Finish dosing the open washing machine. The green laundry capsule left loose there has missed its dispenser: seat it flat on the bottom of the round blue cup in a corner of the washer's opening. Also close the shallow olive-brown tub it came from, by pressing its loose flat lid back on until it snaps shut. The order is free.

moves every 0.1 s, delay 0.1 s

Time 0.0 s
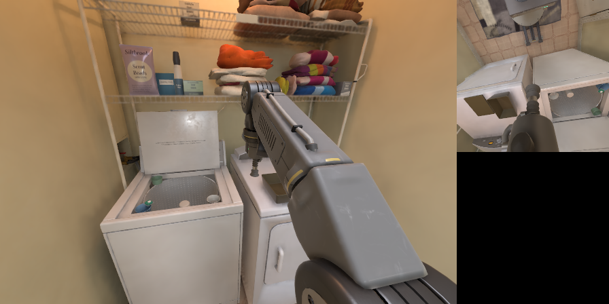C521 R514551342500600500402500480040e526544267

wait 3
R500501500e500495497
Re501491495
Re501489494
Re501488493
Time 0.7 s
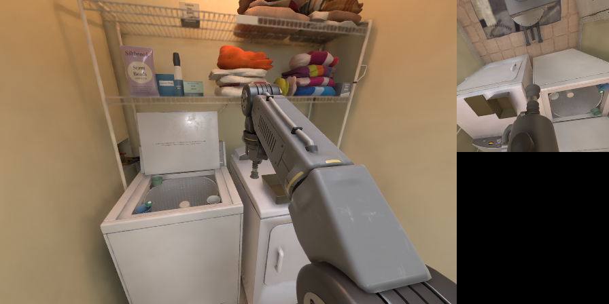C521 R514554342500600500402500480040e526543266

Re501486493
Re501484493
Re501483492
Re500481492
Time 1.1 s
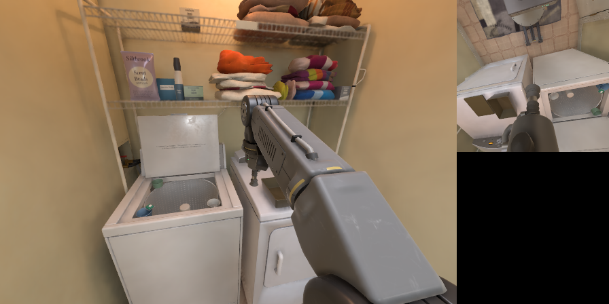C521 R514559342500600500402500480040e527544263

Re500480492
Re501480493
Re501480494
Re501480494
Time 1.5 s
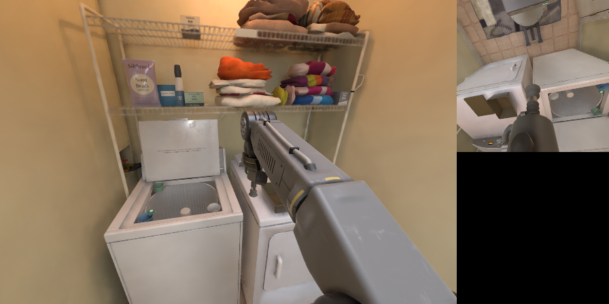C521 R514568342500600500402500480040e527544260

Re501480495
Re501480496
Re500480496
Re500480496
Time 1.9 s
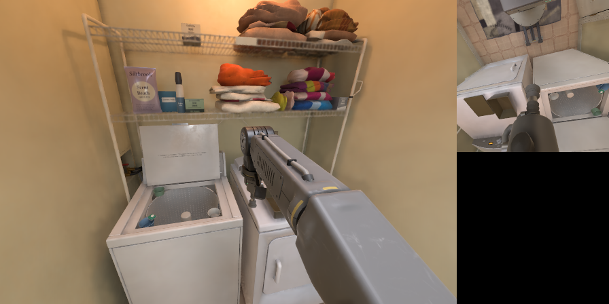C521 R514578342500600500402500480040e527543257

Re500480497
Re500480498
Re500483498
Re500486499
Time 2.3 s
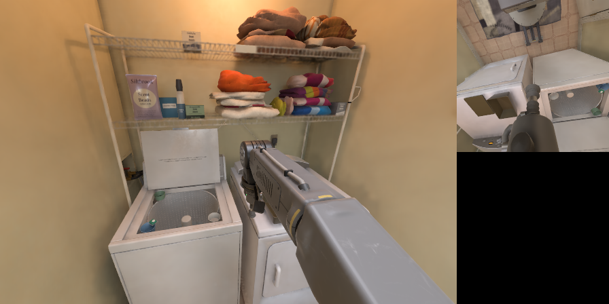C521 R514586342500600500402500480040e527544256

R500499500e500488499
Re501490500
Re501492500
hold
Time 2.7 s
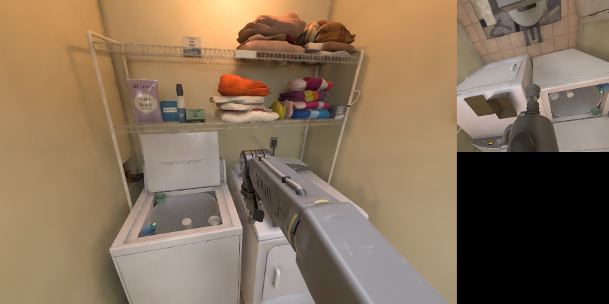C521 R514592342500600500402500480040e527544256

R500499500
hold
hold
hold
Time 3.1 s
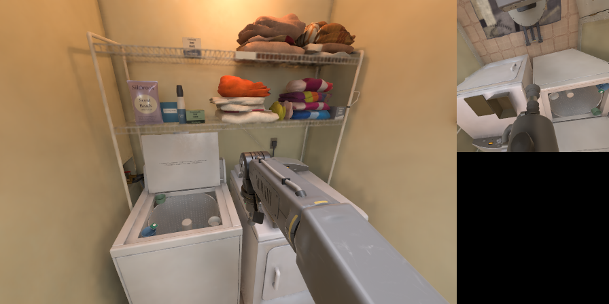C521 R514593342500600500402500480040e528544256

B502500500
B510500500
B522500500
B535500500
B546500500
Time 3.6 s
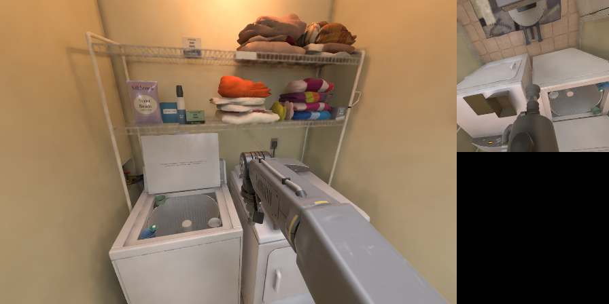C520 R514593343500600500402500480040e527545257

B554500500
B558500500
B560500500
B560500500
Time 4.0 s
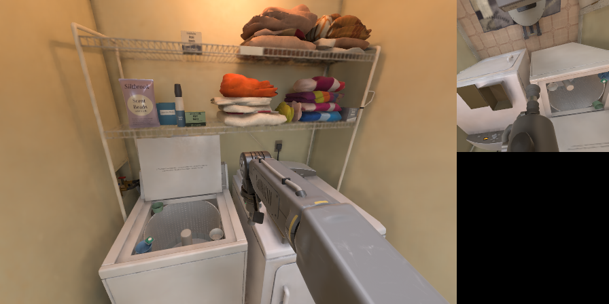C521 R514593342500600500402500480040e528545256

B556500499
B549500499
B540500500
B529500500
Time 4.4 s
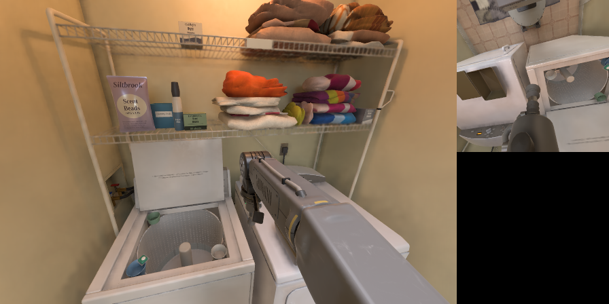C521 R514593342500600500402500480040e527544258

B516500500
hold
hold
hold
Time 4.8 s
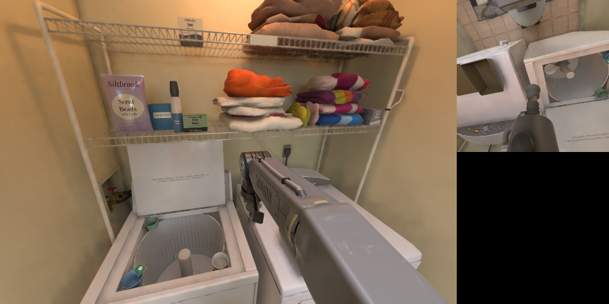C521 R514593342500600500402500480040e528544256

hold
hold
hold
R507503502
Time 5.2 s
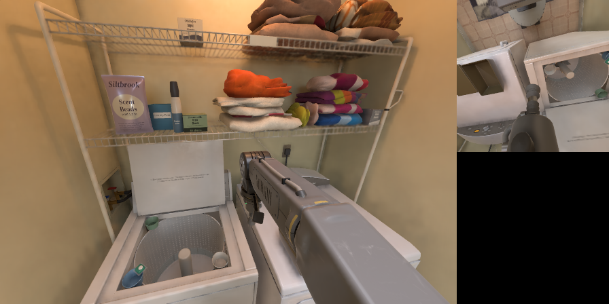C521 R514593342500600500402500480040e528544256

R515507504
R527512506
R537516508
R543518510501500500500
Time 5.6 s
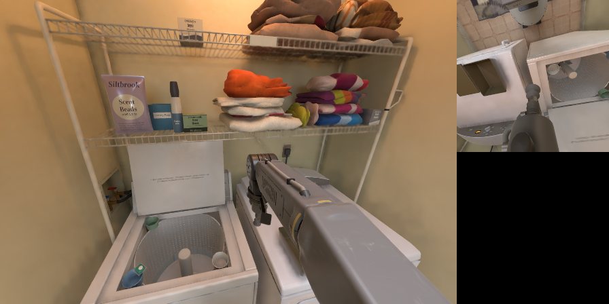C521 R521596344500600500402500480040e528544257

R545519511
R545520510
R545520511
R545520511501500500500
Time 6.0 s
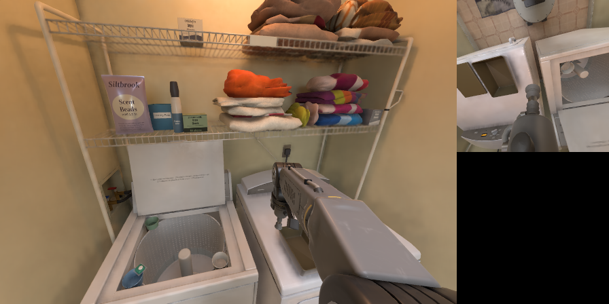C521 R540604349499600501402500480040e528544262

R545520510
R545520510
R545519511
R545519511501500499500
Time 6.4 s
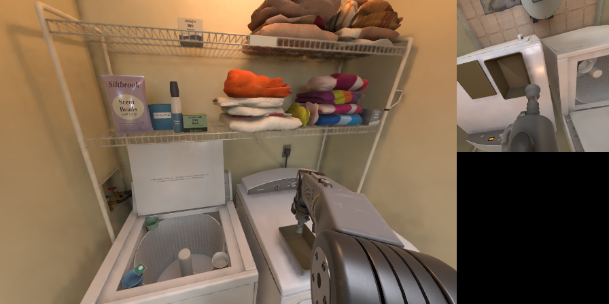C521 R561613353499600501402499480040e530545273

R545520511
R546520510501500500500
R545520511
R545520511
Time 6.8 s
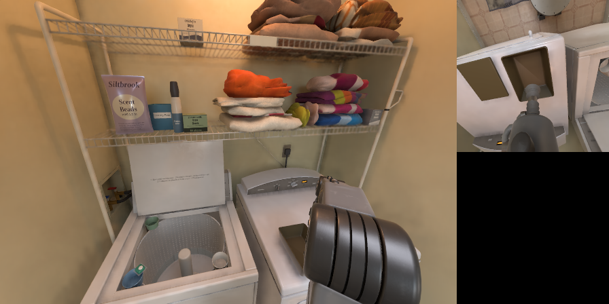C521 R581622358499600502402499480040e535548287

R545520510501500499500
R546519510
R545519510
R545520511501500500500
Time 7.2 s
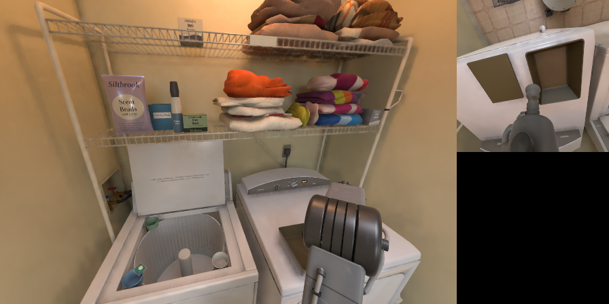C521 R602631363499600503402500480040e545555301

R545520511
R545520511
R543519511
R538517509502500500500
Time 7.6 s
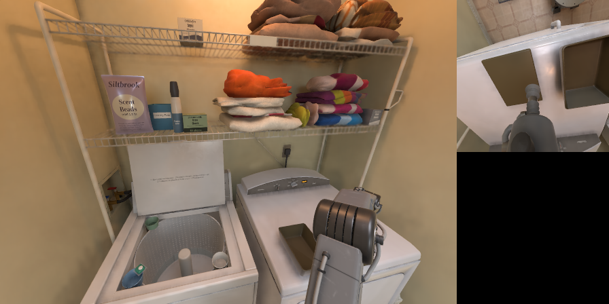C521 R622640368499600503402499480040e558567312

R531514507
R521509505
R512505503
R505502502
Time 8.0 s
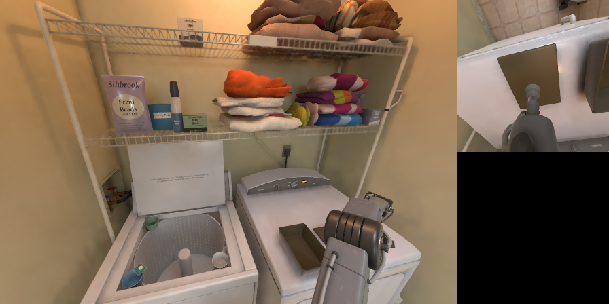C521 R636646371498600504402499480040e569578317

R503500501
hold
R500500500
hold
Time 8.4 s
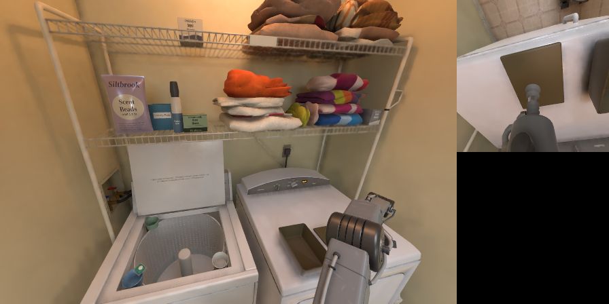C521 R638647371499600505402500480040e570580317

hold
R499504505500500500460
R497509511
R495515521
R494521527
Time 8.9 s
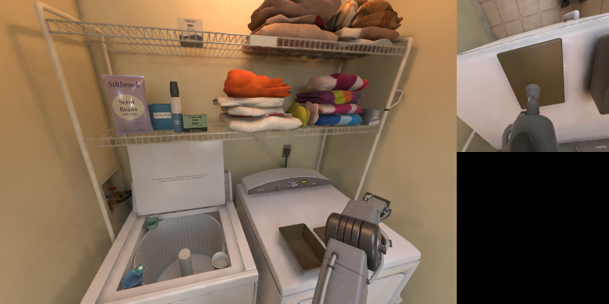C521 R637650375499600505402500480040e570581318

R494527527
R495529523
R497527514
R499524506
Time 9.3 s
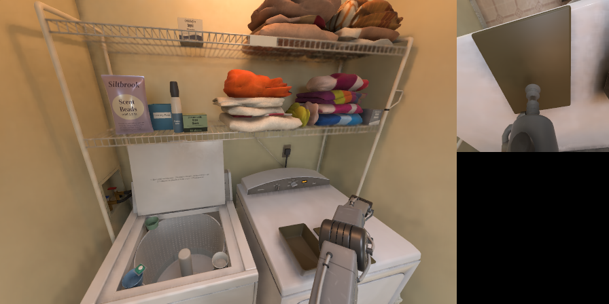C521 R634663386499600504402499480000e573594325

R500518502
R500512500
R500509500
R500507500
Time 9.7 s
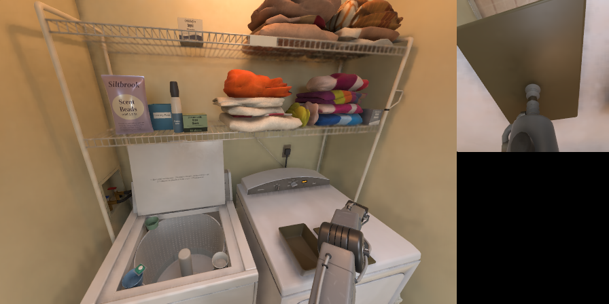C521 R634669387499600505402500480000e573597326

hold
hold
R500498500
R500492499
R500480499
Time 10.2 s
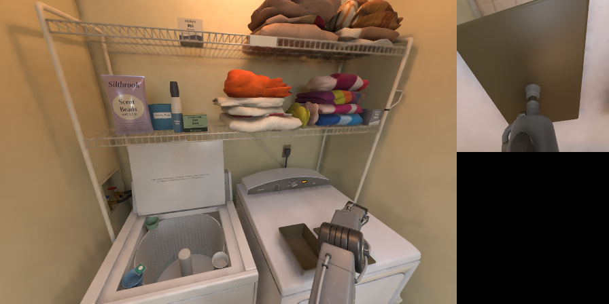C521 R634669387499600505402500480000e573597326

R500469498
R498459498
R492454496
R477462494
